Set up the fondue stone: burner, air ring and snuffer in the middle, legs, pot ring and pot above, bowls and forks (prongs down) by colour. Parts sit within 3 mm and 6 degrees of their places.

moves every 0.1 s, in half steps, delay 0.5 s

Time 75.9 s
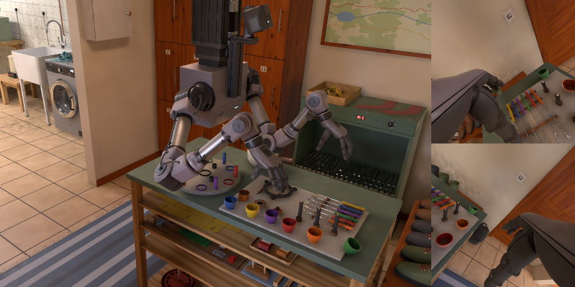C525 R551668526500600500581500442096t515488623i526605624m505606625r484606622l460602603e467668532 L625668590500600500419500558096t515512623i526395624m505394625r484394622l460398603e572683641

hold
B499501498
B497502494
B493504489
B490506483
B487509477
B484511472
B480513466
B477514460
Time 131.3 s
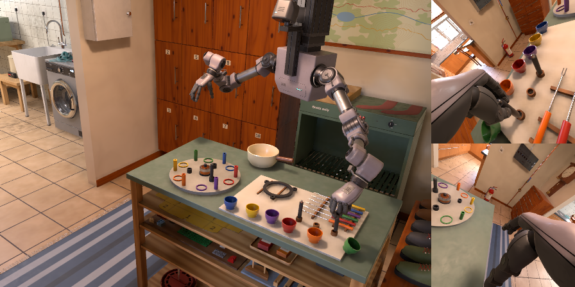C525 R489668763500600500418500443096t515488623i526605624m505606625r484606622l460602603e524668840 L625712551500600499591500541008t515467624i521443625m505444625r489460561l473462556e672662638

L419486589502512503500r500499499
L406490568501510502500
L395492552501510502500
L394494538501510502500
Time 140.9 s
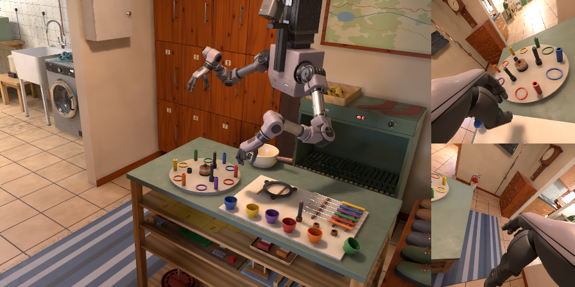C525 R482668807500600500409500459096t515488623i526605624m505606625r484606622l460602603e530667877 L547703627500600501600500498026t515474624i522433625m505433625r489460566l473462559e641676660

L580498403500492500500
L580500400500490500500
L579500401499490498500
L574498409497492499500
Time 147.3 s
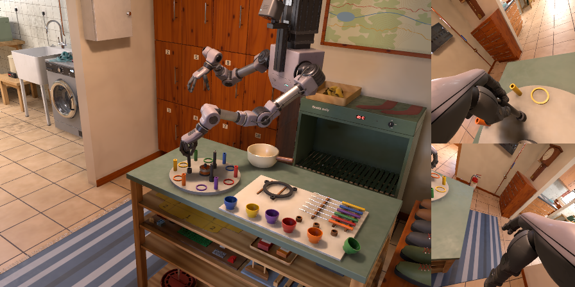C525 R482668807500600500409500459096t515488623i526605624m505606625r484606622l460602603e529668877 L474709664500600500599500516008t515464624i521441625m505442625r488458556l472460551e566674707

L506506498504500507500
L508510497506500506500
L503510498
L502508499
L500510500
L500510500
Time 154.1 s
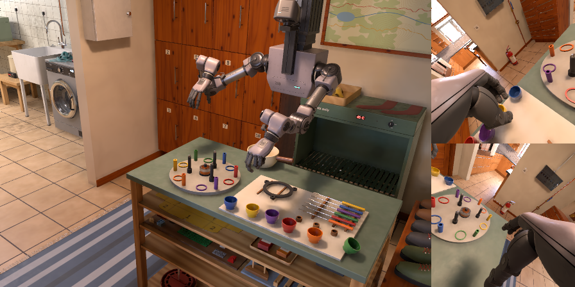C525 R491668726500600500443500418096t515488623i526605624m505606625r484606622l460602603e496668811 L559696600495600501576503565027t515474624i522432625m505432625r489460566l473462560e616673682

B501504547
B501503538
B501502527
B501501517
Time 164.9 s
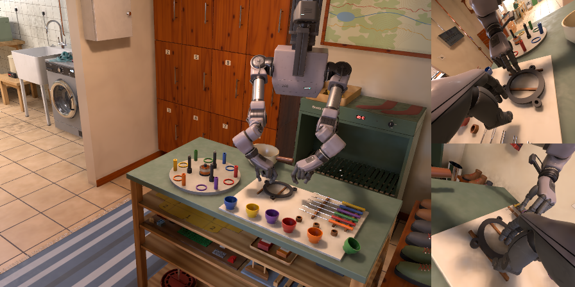C525 R566725631509600497595491471034t515523624i523571626m505572625r489540566l473537560e562679712 L602717616492600501600508495027t515474624i522432625m505432625r489460566l473462560e646678689

Rt499496501i500503501m500502501r500500501l500500501
hold
L500500500
hold
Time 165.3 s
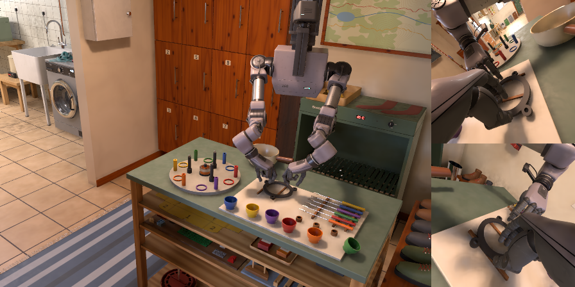C525 R566725631509600497595491471022t516529623i522565625m505567624r489540565l473537559e562679712 L597725623492600502596509472027t515474624i522432625m505432625r489460566l473462560e643676689

R498502501 L500502500
R498518501501498502500 L500518500
R498534501t500501500i500497500m500499500 L500534500t500498500i500502500m500501500
R501536502t500505500i499494499m500495500 L500538500t500495500i500505500m500504500
R500532500 L500532500501500502500
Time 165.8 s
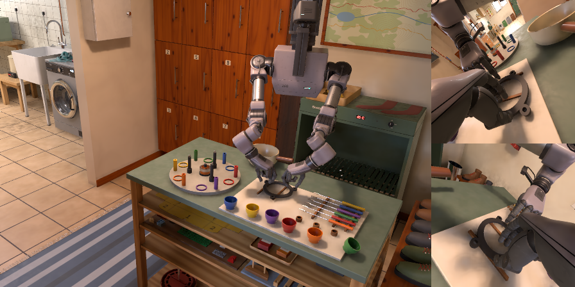C525 R566725631509600497595491471027t515526624i522568626m505568625r489540566l473537559e562679712 L596725623492600502596509472027t515474624i522432625m505432625r489460566l473462560e643676688

R500520500i500495500m500495500 L500520500t500496500i500505500m500504500
R500508500t500503500m500495500 L500508500500500500500t500496500i500505500m500504500
R500502500t500503500i500502500m500495500 Lt500496500i500505500m500504500
Rt500503500m500499500 Lt500496500i499505500m500504500
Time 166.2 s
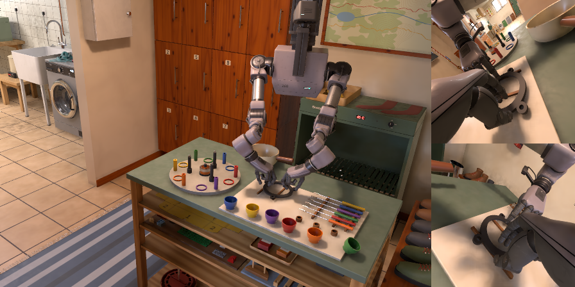C525 R566731632508600498596492472023t515527624i522565625m505567625r489540566l473537559e562679712 L596731623492600502596509472023t515472624i522434625m505434625r489460566l473462560e643675688

Rt500504500m500501500 Lt500501500i500501500m500502501
Rt500505498i500496499m500496498 Lt501486495i499508497m500506497r500500499l500500499
Rt501514495i499490498m500490496r500500497l500500498 Lt503471488i499515494m500512494r500500497l500500497
Rt502516494i499490497m500489495 Lt505461480i498520491m500517491
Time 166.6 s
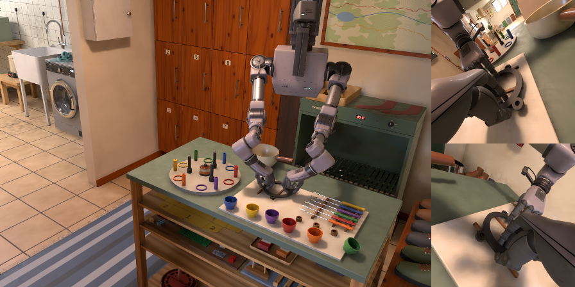C525 R566734632508600498596492472014t515532624i522561625m505561626r489540566l473537559e561678712 L596734623491600503596509472013t515467624i522440626m505439625r489460566l473462560e644675687

Rt502518493i499491497m500489495r500500497l500500497 Lm500516491r500500497l500500498
Rt503522491i499490496m500488494r500500497 L500500500i498521491m500517491r500500497l500500498
R500496500t504525490i499489496m500486494l500500498 L500496500l500500498
R500478500r500500497l500500498 L500478500r500500497l500500498
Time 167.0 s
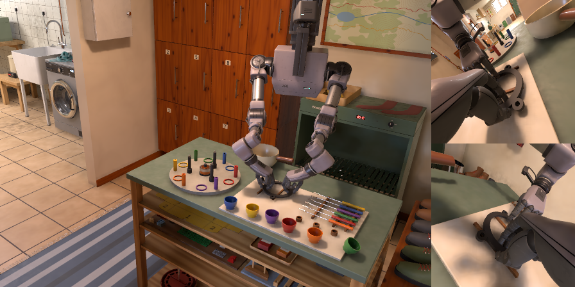C525 R566734632508600498596492472011t515534624i522560625m505560625r489540565l473537559e561678712 L596734623491600503596509472010t515466624i521441625m505441625r489460565l473462558e644675687

R501456497r500500497l500500498 L501456497
R500434488t504526488i499488495m500486493l500501498 L500434488i498522490r500499497l500499498
R501418480500498500500t504528487i499487495m500485492r500501497l500501498 L500418481
R500406474t505531485i499485494m500483491l500501498 L501408476
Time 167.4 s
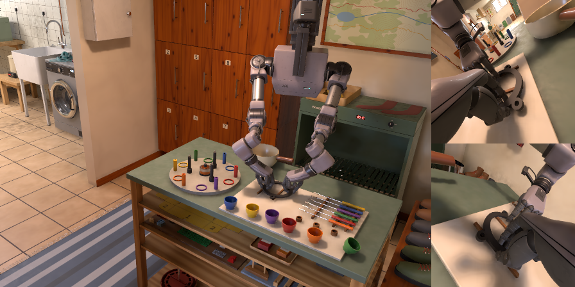C525 R566734632508600498596492472009t515535623i522559624m505559625r489540561l473537556e561678712 L596734623491600503596509472008t514465624i521441626m505441625r489460561l473462555e644675687

R501402473t505535482i499483493m500481490l500501498 L502404475500498500500t507463481r500499498l500499498
R501410473500498500500r500501499 L501408476
R501416476l500501499 L502414477500498500500
R501432480t506534482r500501499l500501499 L500432481
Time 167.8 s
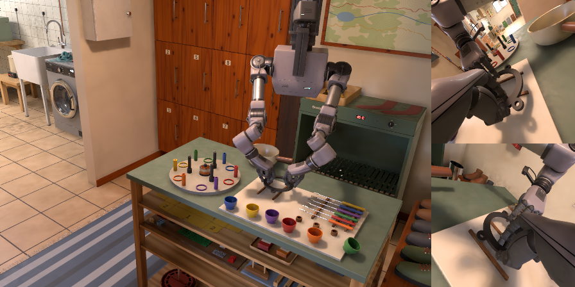C525 R566721630508600498596492473009t515535623i522559624m505559625r488541558l473538553e562676710 L597721621491600503596509472008t514465624i521441626m505441625r488459558l473461553e643674687

R501454487 L500456488
R501476494 L499478496
hold
L500498500
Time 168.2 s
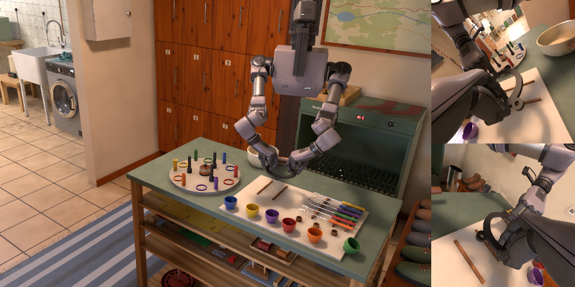C525 R567701624508600497596492474009t514536623i522559624m505559625r488542556l472539551e561667704 L597701616491600502596509473008t515465624i521441626m505441625r488458556l472460551e643666681

hold
hold
hold
B500501498
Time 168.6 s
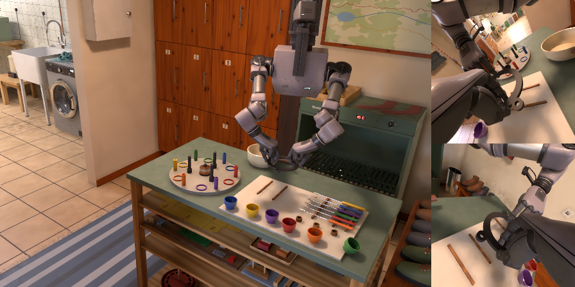C525 R567695623508600498596492474009t514536623i522559624m505559625r488543555l472540551e561663702 L597695614491600502596509473008t515465624i521441626m505441625r488458556l472460551e643663679

B502504492
B504509484
B506514476
B508518468
B510523460
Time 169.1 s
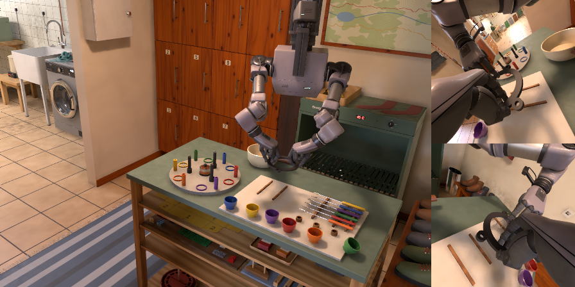C525 R567695623508600498596492474009t514536623i522559624m505559625r488543555l472540551e561663702 L597695614491600502596509473008t515465624i521441626m505441625r488458556l472460551e643663679

B512526454
B515530447
B516533441
B518536435
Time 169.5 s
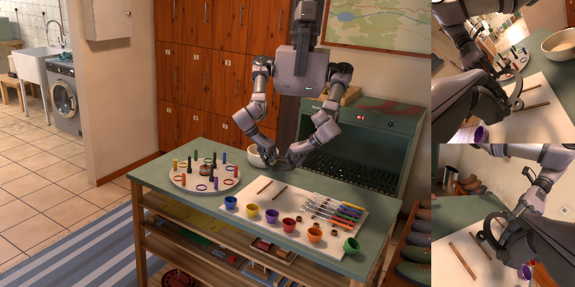C525 R562695623508600497595492469009t514536623i522559624m505559625r488543555l472540551e561663703 L592695613491600503594509468008t515465624i521441626m505441625r488458556l472460551e641663674

B519539429
B521541426
B522543422
B522544420
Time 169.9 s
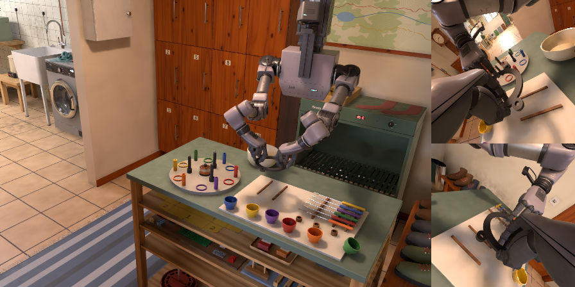C525 R550695625507600496589492455009t514536623i522559624m505559625r488543555l472540551e561663704 L578695610492600504588509454008t515465624i521441626m505441625r488458556l472460551e635663663

B523546418
B524546417
Lt508463481r500499500l500499500 B523545419
B522544420
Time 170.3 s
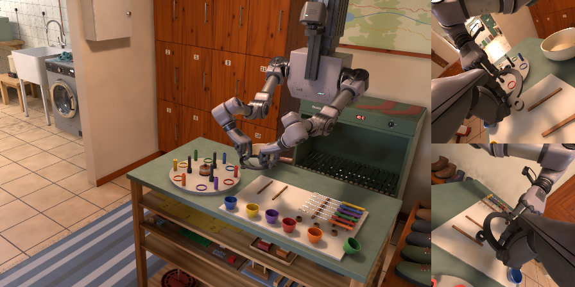C525 R534695631506600494577492437009t514536623i522559624m505559625r488543555l472540551e561663706 L558695611493600506577509436008t515465624i521441626m505441625r488458556l472460551e625663649

B522544420
B521542424
B520541427
Rt507534482i499482492 B520539429
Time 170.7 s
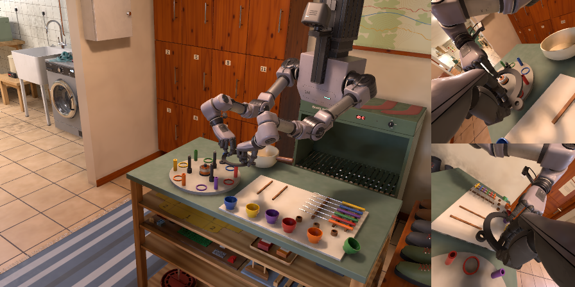C525 R517695641505600493559491420009t514536623i522559624m505559625r488543555l472540551e562663708 L536695616495600507558509419008t515465624i521441626m505441625r488458556l472460551e610663637

B518536435
B516532442
L500500500500498500500 B514529447
B512526453
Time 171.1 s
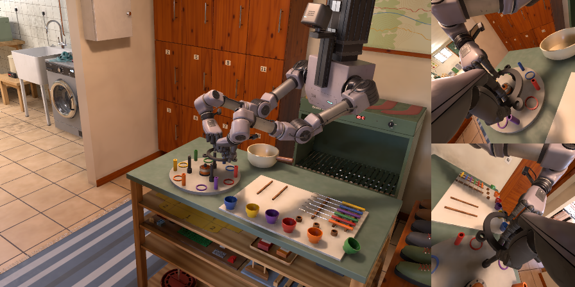C525 R504695656503600492538492408009t514536623i522559624m505559625r488543555l472540551e564663709 L516695627497600508537509408009t515465624i521441626m505441625r488457556l472460551e594663630

R500498500500500500500 B510522462
B508517470
B506513477
B503509485
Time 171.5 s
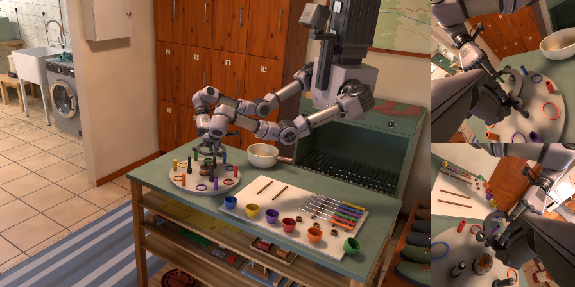C525 R496695669501600492520492402009t515536623i522559624m505559625r488543555l472540551e565663710 L502695638499600509519509402009t515465624i521441626m505441625r488457556l472460551e579663626

L500498500 B501504493
hold
R498498501
hold
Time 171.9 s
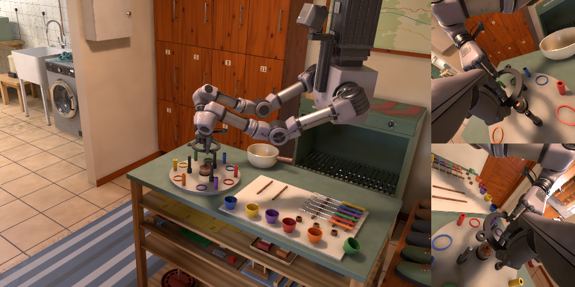C525 R493695677500600491509491401009t515536623i522559624m505559625r488543555l472540551e565663711 L495695646500600509509509401009t515465624i521441626m505441625r488457556l472460551e572663626

hold
R502518496500500500500 L502518496
R505540492 L505540492500498500500
R506552491 L506552491
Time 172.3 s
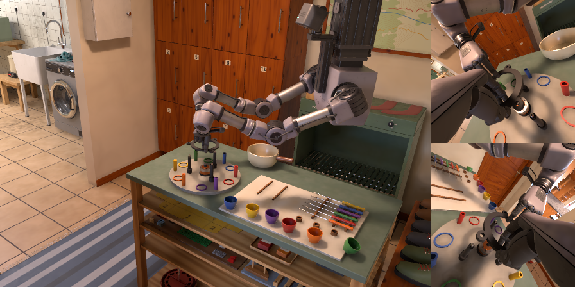C525 R493695679500600492507492401009t515536623i522559624m505559625r488543555l472540551e566663711 L495695648500600509506509401009t515465624i521441626m505441625r488457556l472460551e571663626

R501548494500500500500 L504548495
R499530498 L501530497
R500512500 L500514500
R498502501500500500500
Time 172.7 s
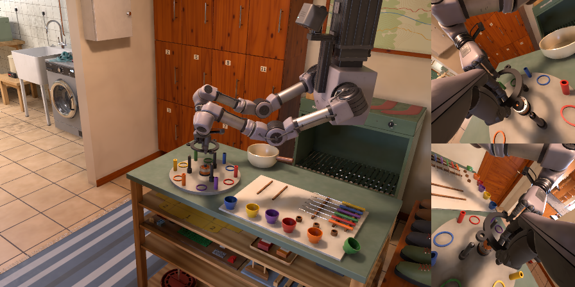C525 R493699678501600492508492401009t515536623i522559624m505559625r488543555l472540551e566665710 L495699647500600509507509401009t515465624i521441626m505441625r488457556l472460551e572665625

hold
hold
hold
R499500498 L499500498
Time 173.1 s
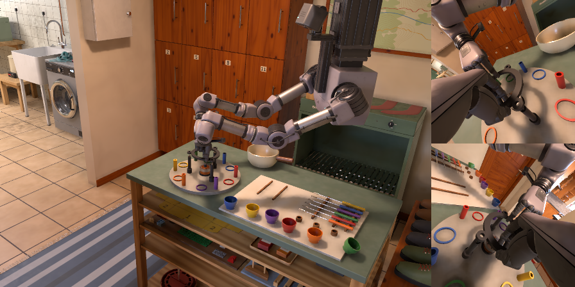C525 R494707677501600492508492401009t515536623i522559624m505559625r488543555l472540551e567666710 L496707646500600509507509401009t515465624i521441626m505441625r488457556l472460551e573667625

R499502498 L500502500499498498500
R500506500499500498500 L500506500
R500508500 L500508500
R500508500 L500508500
R499508498 L499508498
R498510501 L497508499
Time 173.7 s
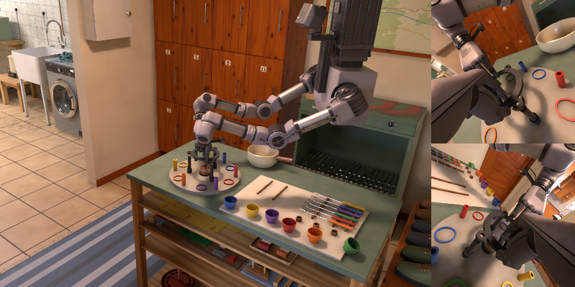C525 R494707677501600492508492401009t515536623i522559624m505559625r488543555l472540551e567666710 L496707646500600509507509401009t515465624i521441626m505441625r488457556l472460551e573667625

R498508501 L498510501
R498506501 L500506500
L500502500
hold
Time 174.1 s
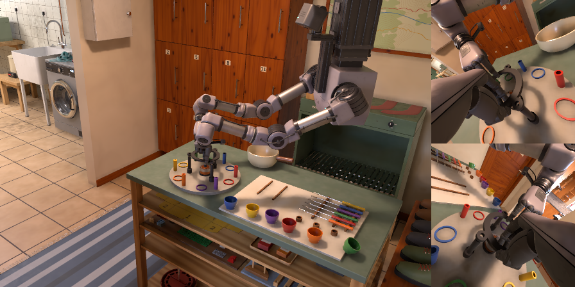C525 R494709677502600491508491401009t515536623i522559624m505559625r488543555l472540551e567665710 L496709646500600509508508401009t515465624i521441626m505441625r488457556l472460551e573667625

hold
R500500500t505526489i499486495m500485493 L500500500t505472487i499517492m500514493
R500500500500498500500t502509497i500495499m500495498 L499500498500498500500t501490497i500506498m500505498
Rt500499500i500501500m500501500 Lt500501500i500499500m500499500
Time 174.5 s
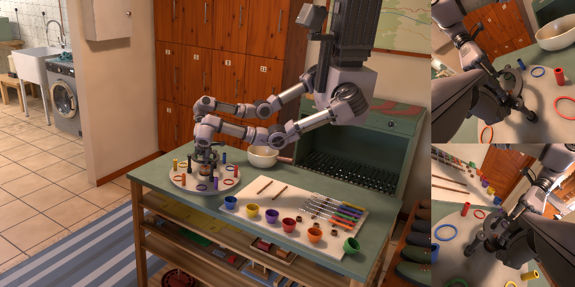C525 R494711678502600491508491401009t515536623i522559624m505559625r488543555l472540551e567665711 L496711646500600509508509401009t515465624i521441626m505441625r488457556l472460551e574668625

hold
R500500500 Li500499500
Rt500500499i500500499m500501500 L500500500t501500500m500500499
Rt500498500i500503500m500503500 Lt501502500i500498500m500498500
Rt500493500i501507500m500506499r500499503l500499502 Lt500507500i501493500m500493500r500501503l500501502
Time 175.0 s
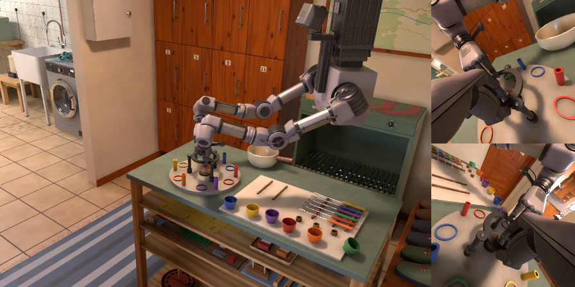C525 R494711677502600491509491401010t515535624i522560625m505560626r488543555l472540551e566665711 L496711646500600509508509401010t515466624i522441626m505440625r488457556l472460551e574668625

Ri501507501r500499505l500499504 Lt500507500m500492500r500501505l500501504
Rt500496501i500504501m500503500r500499506l500499504 Lt500504500i500496499m500496500r500501505l500501504
Ri500500501r500499506l500499505 Lt500501500m500500501r500501505l500501504
R500500500500502500500i500498500r500499505l500499504 L501500502m500502500r500501505l500501504
R500488500l500499504 L503488501500502500500r500501504l500501503
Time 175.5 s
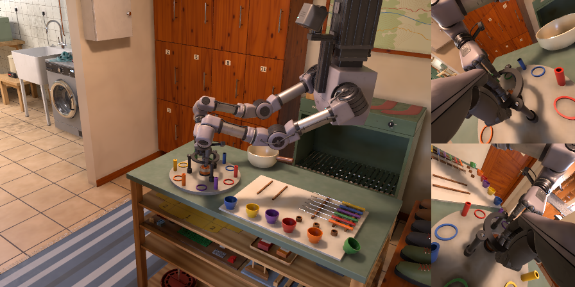C525 R493711678502600491509491401019t515531624i522565625m505564625r488542556l472540551e566665711 L496711646500600509509508401018t516470624i522436626m505436625r488458556l472460552e574668625

R500472500r500499502 L502472499l500501502
R499456503498500501500 L499456498503500501500
R502450506496500501500m500499500r500500501 L502450499504498499500i500499500
R504456509494502499500 L503456498507498500500t500499500
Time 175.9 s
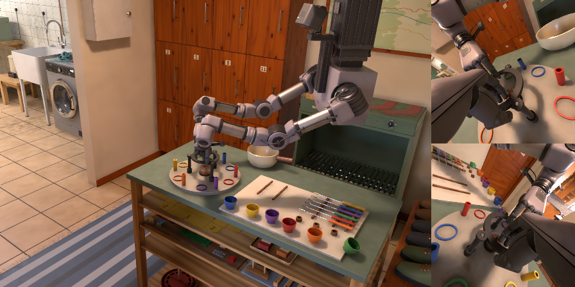C525 R493711678502600491509491401026t515527624i522568626m505567625r489541564l473538557e567665711 L496711646500600509509508401026t515474624i522433625m505432625r489459563l473461557e574668625

R502466511492502498500 L503466498510500501500t500494499i500502500m500502499r500500499
R500482507 L503480498t500499500i500501500m500501500r500500501
R501494504 Lt500498500i500500501m500501500
Lt500503501i500500501m500499501r500500501
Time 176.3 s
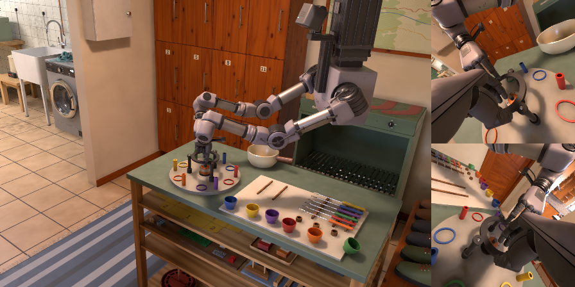C525 R494702678501599490508490401025t515527624i522567625m505567625r489540566l473538559e567666711 L496703646500599510509510401026t515474624i522432625m505433625r489460566l473462559e574668625

Lt500502500i500501500
hold
B496498500
B488494500
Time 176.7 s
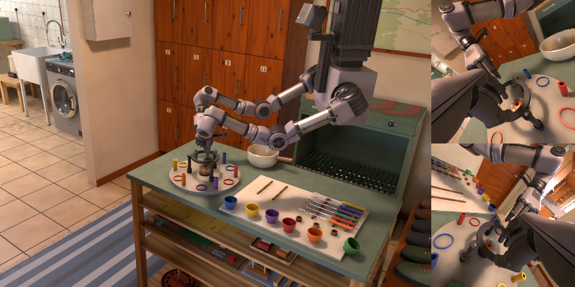C525 R494698679502599486507486401025t515527624i522567625m505566625r489540566l473538559e567666713 L497698646500599514508514401022t515471624i522433625m505434625r489460566l473462559e574668623

B478490500
B468486500
B460482500
B452478501
B447475501
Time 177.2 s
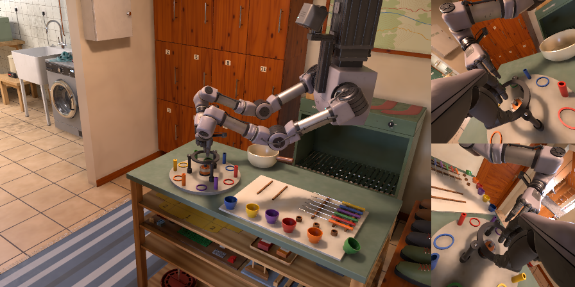C525 R495698680502599486507486401025t515527624i522567625m505566625r489540566l473538559e569666714 L498698646500599514509514401024t515473624i522434625m505433625r489460566l473462559e576668624

B443473500
B440472500
B440473500
B442473501
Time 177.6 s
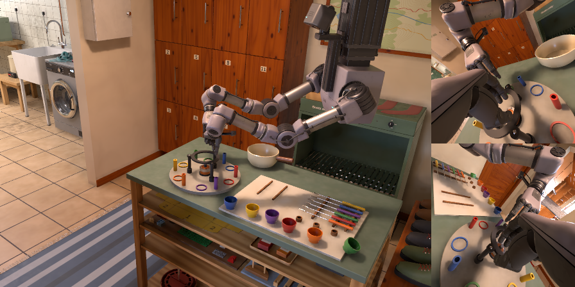C525 R509698688502599486507486401025t515527624i522567625m505566625r489540566l473538559e585666722 L512698654500599514509514401024t515473624i522434625m505433625r489460566l473462559e592668633

B443474501
B447475500
B453478500
B460482500
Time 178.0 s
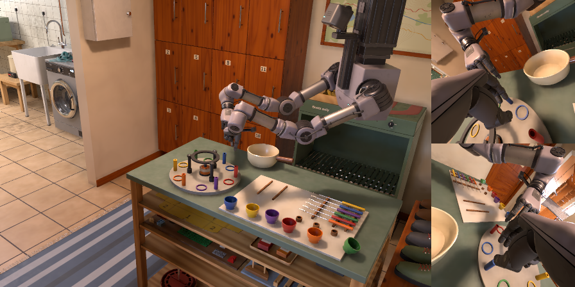C525 R534698701502599486507486401025t515527624i522567625m505566625r489540566l473538559e610666736 L537698667500599515509514401024t515473624i522434625m505433625r489460566l473462559e617668646

B469486500
B477490500
B487494500
hold
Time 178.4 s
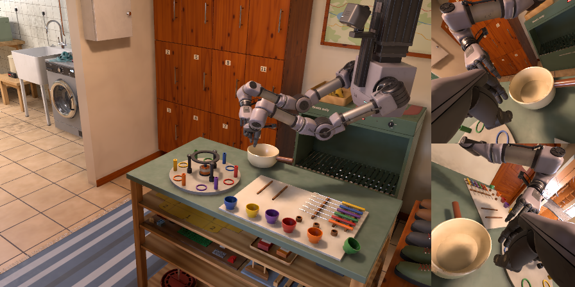C525 R558698714502599486508486401025t515527624i522567625m505566625r489540566l473538559e632666749 L560698680500599514509514401024t515473624i522434625m505433625r489460566l473462559e639668659

hold
hold
hold
hold
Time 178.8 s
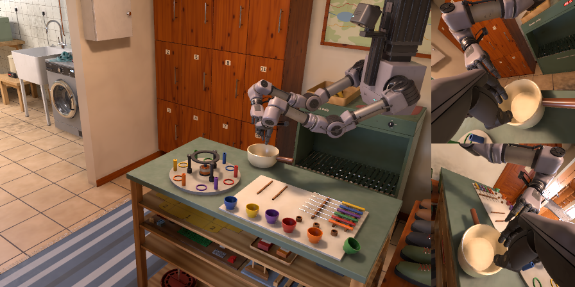C525 R570698720502599486508486401025t515527624i522567625m505566625r489540566l473538559e642666754 L573698687500599515509514401024t515473624i522434625m505433625r489460566l473462559e650668664

hold
R502518506496500501500 L502518496506498501500
R505538511490502499500 L506538494510498501500
R508556516484502498500 L512556490514496503500
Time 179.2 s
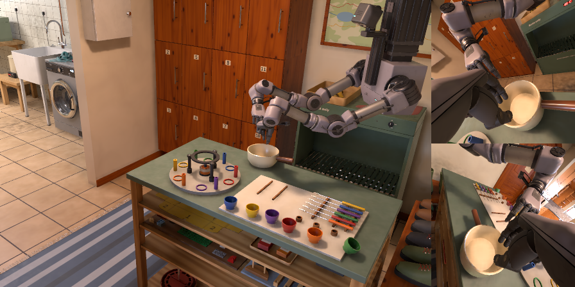C525 R570698720502599486508486401025t515527624i522567625m505566625r489540566l473538559e642666754 L573698687500599514509514401024t515473624i522434625m505433625r489460566l473462559e649668664

R506564520481502500500 L511564488517496503500
R506562520483504499500 L511562491517496503500
R505550516486504500500 L509550492514496503500
R501526509 L504526495508498502500
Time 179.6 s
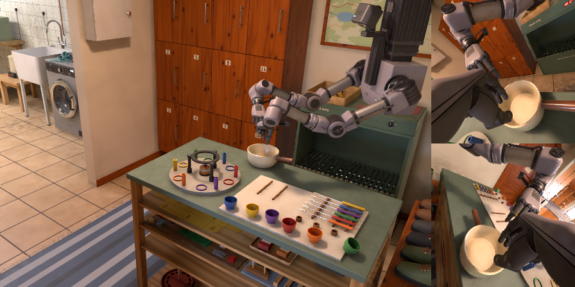C525 R570700721502599484507484402025t515527624i522567625m505566625r489540566l473538559e643668756 L573700686499599517510517402024t515473624i522434625m505433625r489460566l473462559e651670663

R502514506 L501512497
R500502500498500501500
L500502500
hold
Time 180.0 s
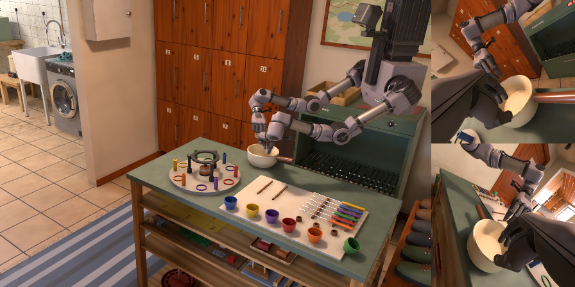C525 R572713725502596472505472404025t515527624i522567625m505566625r489540566l473538559e646674762 L575713685496596528512528405024t515473624i522434625m505433625r489460566l473462559e656677658

hold
hold
hold
R499518498 L500516500
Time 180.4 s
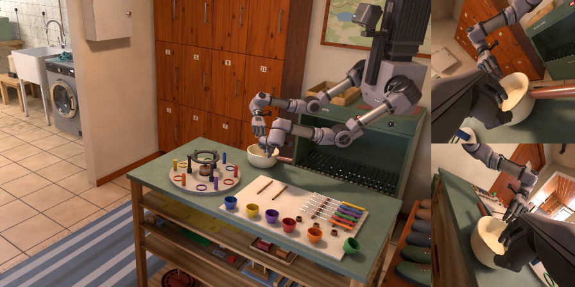C525 R572716725501595469505469405025t515527624i522567625m505566625r489540566l473538559e646674763 L575716684496595530512531406024t515473624i522434625m505433625r489460566l473462559e656677657

R497534499502498499500t500502500i500498500m500498500 L500534500502498499500t500499500i500501500m500502500
R500540500t500505500i500495500m500495500 L503538501t500496500i500504500m500505500
R500532500t500505500i500495500m500495500 L500532500m500505500
R500520500t500505500i499495500m500495500 L500520500t500496500i500504500m500505500
R498508501t500505500i499495500m500495500 L500508500t500497500i500504500m500505500
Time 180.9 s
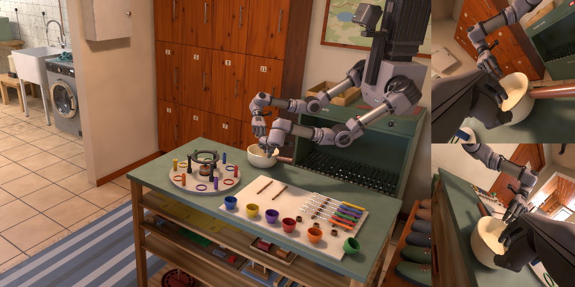C525 R572716725501595469505469405025t515527624i522567625m505566625r489540566l473538559e646674763 L575716684496595530512531406024t515473624i522434625m505433625r489460566l473462559e656677657

Rt500505500i499495500m500495500 Lt500497500i500504500m500505500
Rt500505500i499494500m500495500 Lt500497500i500505500m500506500
Rt500505500i499494500m500499500 Lt500497500i500505500m500506499
Rt500505500i499494500 Lt500497500i500505500m500500499
